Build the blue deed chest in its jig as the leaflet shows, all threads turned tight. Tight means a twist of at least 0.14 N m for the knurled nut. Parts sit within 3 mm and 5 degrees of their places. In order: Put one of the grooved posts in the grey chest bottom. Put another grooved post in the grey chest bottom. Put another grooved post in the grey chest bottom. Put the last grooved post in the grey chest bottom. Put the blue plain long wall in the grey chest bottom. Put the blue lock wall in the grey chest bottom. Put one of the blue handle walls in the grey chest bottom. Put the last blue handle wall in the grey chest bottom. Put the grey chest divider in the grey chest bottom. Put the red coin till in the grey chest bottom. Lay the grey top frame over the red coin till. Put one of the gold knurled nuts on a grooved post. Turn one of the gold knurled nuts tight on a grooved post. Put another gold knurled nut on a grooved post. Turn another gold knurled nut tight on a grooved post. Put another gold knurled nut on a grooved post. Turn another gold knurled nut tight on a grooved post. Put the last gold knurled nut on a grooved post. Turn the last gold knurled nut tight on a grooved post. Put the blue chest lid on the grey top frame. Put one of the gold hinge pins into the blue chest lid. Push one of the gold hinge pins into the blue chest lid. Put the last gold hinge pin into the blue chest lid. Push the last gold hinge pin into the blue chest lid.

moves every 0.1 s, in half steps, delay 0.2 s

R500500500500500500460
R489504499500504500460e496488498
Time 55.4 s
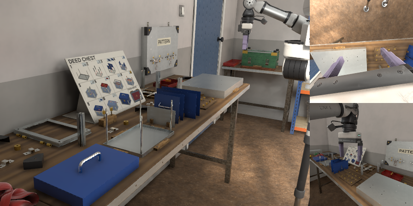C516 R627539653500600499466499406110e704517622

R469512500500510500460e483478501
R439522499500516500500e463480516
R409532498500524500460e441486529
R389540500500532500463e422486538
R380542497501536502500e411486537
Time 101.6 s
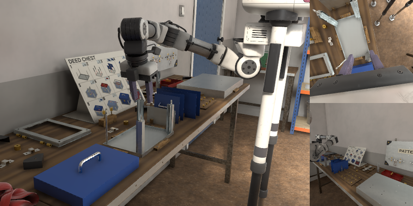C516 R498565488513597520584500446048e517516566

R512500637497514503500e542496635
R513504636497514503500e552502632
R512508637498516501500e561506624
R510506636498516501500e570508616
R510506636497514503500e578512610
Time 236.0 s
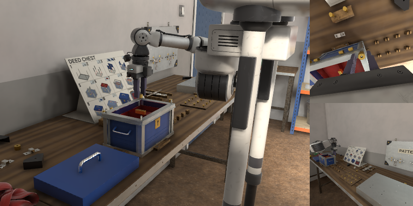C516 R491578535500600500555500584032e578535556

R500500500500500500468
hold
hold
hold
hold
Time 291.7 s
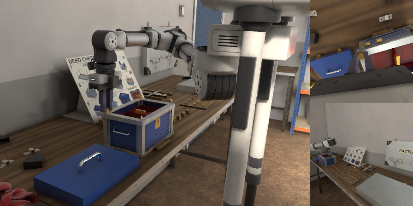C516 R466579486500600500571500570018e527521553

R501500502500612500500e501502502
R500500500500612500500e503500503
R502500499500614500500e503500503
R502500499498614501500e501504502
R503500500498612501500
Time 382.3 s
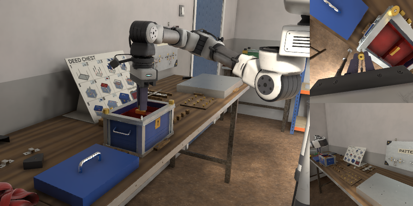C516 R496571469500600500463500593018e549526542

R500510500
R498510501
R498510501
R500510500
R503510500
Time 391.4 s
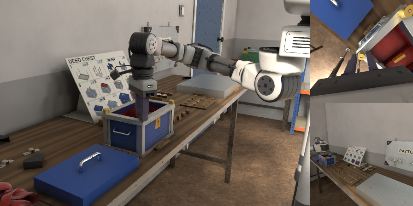C516 R496579469500600500455500589029e546539543

hold
hold
R500500500500508500500
R500500500500546500500e503484500
R500500500500588500500
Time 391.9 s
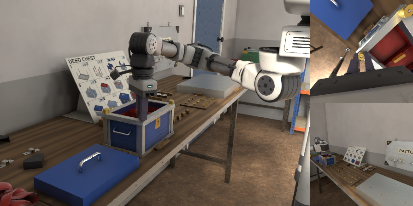C516 R496579469500600500455500589018e546539543

R500500500500608500500e506474500
R500500500500612500500
R500500500500612500500e508472501
R500500500498612501500e510468499
R500500500498612501500e512466498
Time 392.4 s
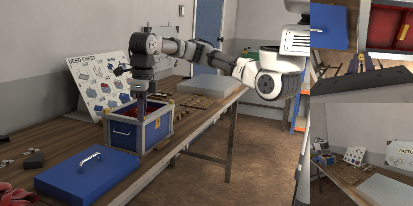C516 R496579469500600500538500592018e548532543

R500500500500612500500
R500500500500612500500e509464495
R500500500498612501500
R500500500498612501500e510464494
R500500500498612501500
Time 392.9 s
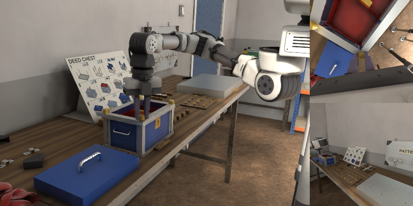C516 R496579469500600500599500513018e550523542

R499500498500612500500e500496500
R500500500500612500500
R499500498498614501500e500502500
R500500500498614501500e501504502
R500500500498612501500e501504502
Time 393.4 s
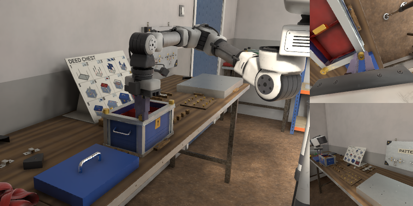C516 R497579469500600500560500420018e551519542

R500500500498612501500e500502500
R499500498498612501500
R500500500498612501500e498506501
R500500500498612501500
R500500500498612501500e500504500
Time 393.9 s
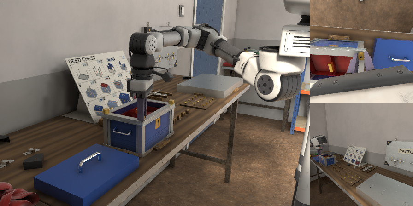C516 R497579469500600500460500408018e551519542

R500500500498612501500e500504500
R500500500498612501500
R500500500498614501500
R500500500500606500500e511462491
R500500500500566500500
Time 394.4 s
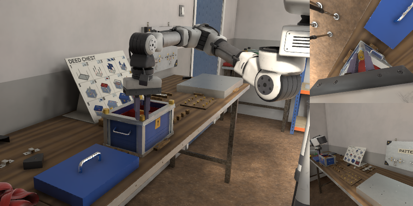C516 R496579469500600500401500489018e552517541

hold
hold
R500500500500500500500
R500500500500500500511
hold
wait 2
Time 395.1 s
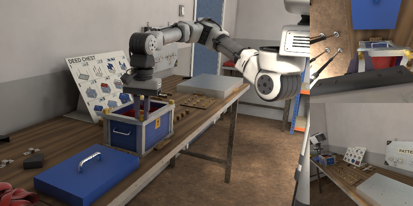C516 R496579469500600500404500529018e553514540

hold
hold
R500500500500492500500
R500500500500454500500
R500500500500412500500
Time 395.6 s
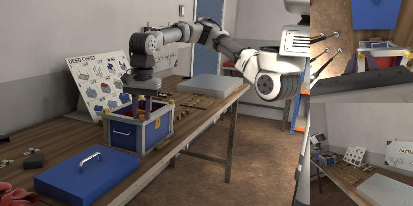C516 R496579469500600500404500527029e553514540

R500500500500392500500e489538509
R500500500500388500500
R500500500501386502500e491534505
R500502500501386502500
R500500500502388499500e490532503
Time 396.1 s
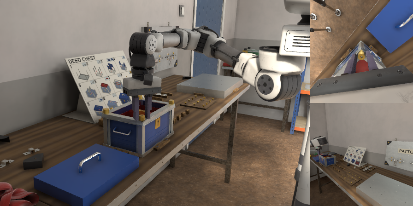C516 R496579469500600500422500437029e550524543

R500500500502388499500
R500500500502388499500e491528502
R500500500500388500500
R500500500500388500500e493528501
R500502500501386502500
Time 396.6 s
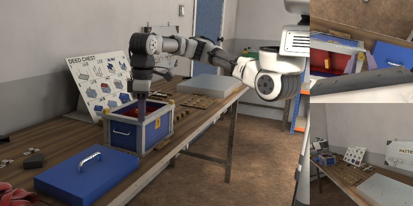C516 R496579469500600500517500401029e548533543

R500500500503386500500e493518498
R500500500502388499500e500488497
R500500500502388499500e503486500
R500500500500388500500
R499500498500388500500e498508501
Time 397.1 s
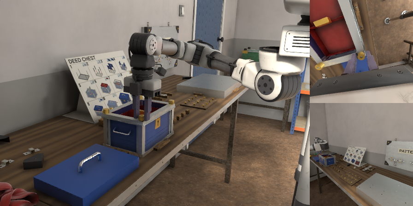C516 R496579469500600500594500466029e547535543

R500500500500388500500e503488500
R500500500501386502500e503492500
R500500500501386502500
R500500500502388499500e500498500
R500500500502388499500e503486500
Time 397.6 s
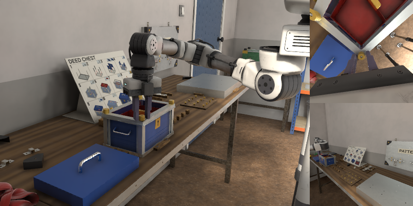C516 R496579469500600500576500566029e547537543

R500498500500388500500
R500500500500388500500e498512501
R498502501500386500500e503488500
R500500500500394500500e503490500
R500498500500434500500
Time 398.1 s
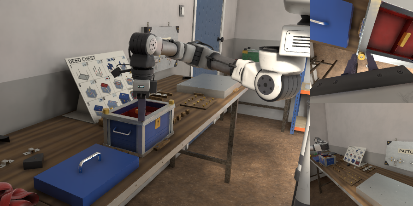C516 R496579469500600500480500598029e547535543

R500500500
hold
R500500500501500502500
hold
R500500500500500500500
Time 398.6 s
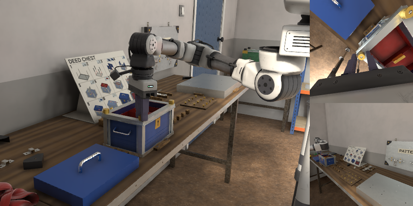C516 R496579469500600500453500588029e547536543

R500500500500500500471
hold
hold
hold
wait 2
R500500500500508500500
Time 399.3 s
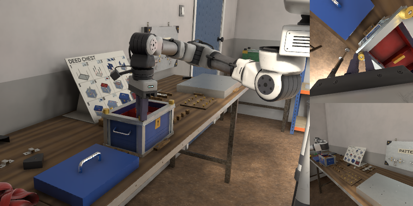C516 R496579469500600500453500588018e547536543

R500500500500548500500e503488500
R500500500499590498500e506478500
R500500500499608498500
R500500500498612501500e510470499
R502500499498612501500
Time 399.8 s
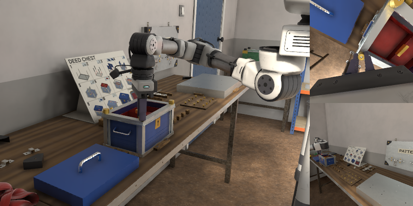C516 R496579469500600500496500600018e548532543

R502500499500612500500e509466498
R502500499500612500500
R502500499498612501500e510466497
R502500499498612501500e510464494
R502500499498612501500e510466494
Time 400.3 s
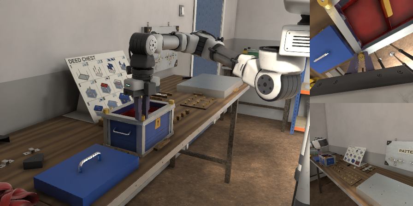C516 R496579469500600501585500553018e550523542

R499500498498614501500e502494499
R499500498498614501500
R499500498498612501500e500506503
R499500498498612501500
R499500498498612501500e503494500
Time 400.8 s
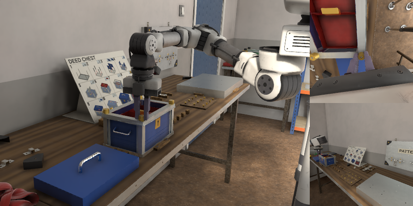C516 R497579469500600501588500452018e551520542

R499500498498612501500e500508503
R499500498498614501500
R499500498498614501500e501500502
R499500498500612503500e501500502
R499500498500612503500e501500502
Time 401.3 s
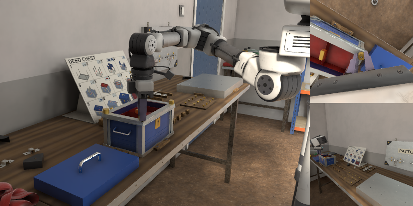C516 R497579469501600500502500400018e551519541

R498500501498612501500e500508503
R498500501498614501500
R498502501498614501500e503498500
R500502500500612503500e503498500
R500502500500612503500
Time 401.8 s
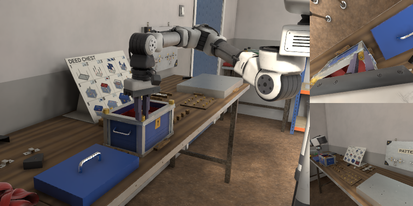C516 R497579469501600500414501449018e551519541

R500502500498606501500
R500502500500566500500
R500500500500524500500
hold
hold
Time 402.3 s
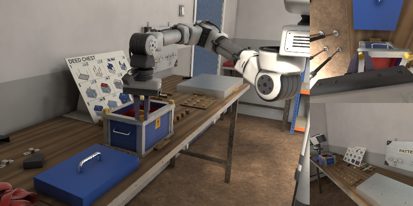C516 R496579469500600500404500528018e552516541

R500500500500500500511
hold
hold
hold
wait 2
R500500500500492500500
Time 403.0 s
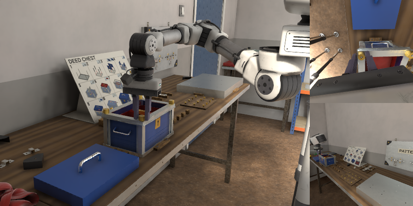C516 R496579469500600500404500529029e552516541

R500500500500452500500e498512504
R500500500500410500500
R500500500500392500500
R500502500500388500500e490534506
R500502500502388499500
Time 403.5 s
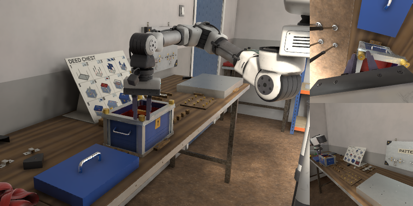C516 R496579469500600500401500484029e551522542

R500500500503388500500
R500500500500388500500e493532504
R500500500500386500500
R500500500502386499500
R500500500502388499500e492526499
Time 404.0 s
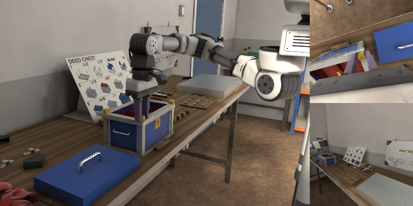C516 R496580469500600500465500406029e549530543

R498500501500388500500
R500500500500388500500e494522500
R500500500500388500500e499502498
R500500500501388502500e503488500
R500500500501386502500
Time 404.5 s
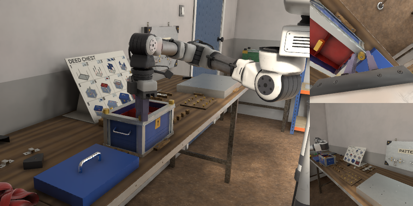C516 R496580469500600500564499423029e547536543

R500500500502386499500e494516500
R500502500502388499500e500496500
R500500500500388500500e504482499
R500498500501388502500
R500500500500388500500e497512500
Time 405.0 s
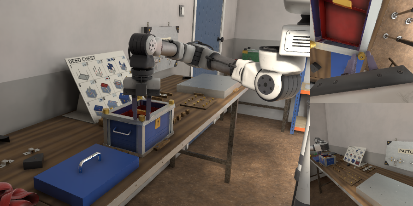C516 R496580469500600500598500518029e547535543

R500500500500386500500e503490500
R500500500500386500500e503490500
R500500500501388502500
R500500500500388500500e499502498
R500500500502388499500e503486500
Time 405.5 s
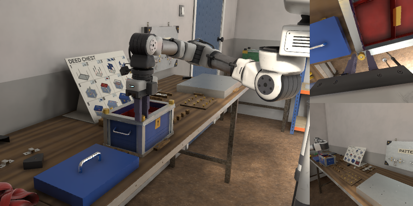C516 R496579469500600500532500595029e547537543

R500500500503394500500
R500500500500434500500e497510500
R500500500500476500500
hold
hold
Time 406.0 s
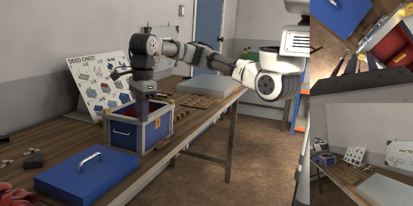C516 R496580469500600500453500588029e547536543

R500500500500502500471
hold
R500500500
hold
hold
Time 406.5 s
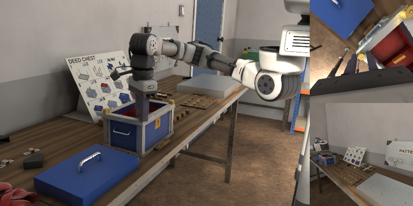C516 R497579469500600500453500588029e547536543

hold
R500500500500506500500
R500500500500546500500e504490502
R500500500498590501500e507480502
R500500500498608501500e508474501
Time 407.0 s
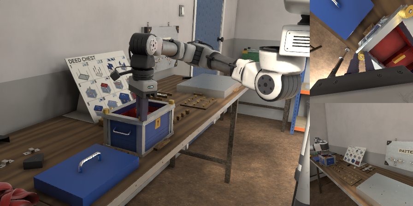C516 R496579469500600501458499591018e547535543

R500500500498612501500e510468499
R500500500498614501500
R500500500498612501500e509470498
R500502500497612500500
R500502500498612501500e509466495
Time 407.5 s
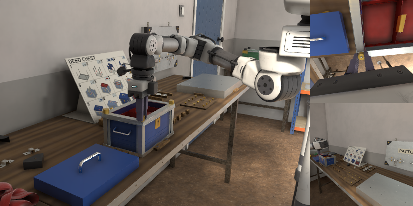C516 R496580469500600501555500583018e549528543

R500502500500612500500
R500502500500614500500e509466495
R500502500498614501500
R500502500498612501500e503496500
R500502500498612501500
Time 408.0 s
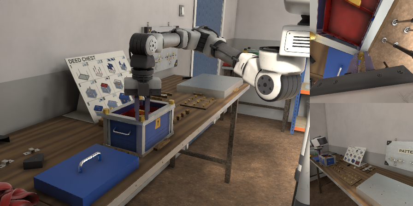C516 R496580469500600501600500493018e551519542

R500502500498614501500e498508501
R500502500498614501500
R500502500498612501500e498506501
R500502500498612501500e498506501
R500502500498612501500
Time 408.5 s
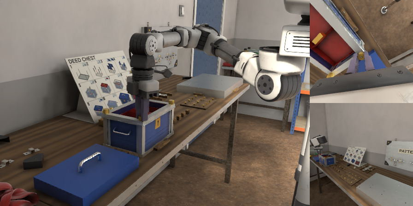C516 R496580469500600500542500409018e551519542

R500502500498612501500e498508501
R500502500498614501500
R500502500498614501500e498506501
R500502500498612501500
R500502500498612501500e504492499
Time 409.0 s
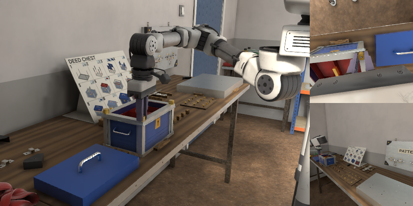C516 R496580469500600500442500419018e551520542

R500502500498614501500e500508503
R500502500498614501500
R500502500498604501500
R500502500498566501500
hold
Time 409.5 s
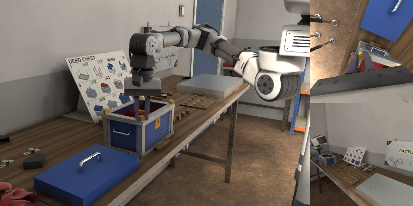C516 R496580469500600501400500510018e551518541

hold
hold
R500502500500500500511
hold
hold
hold
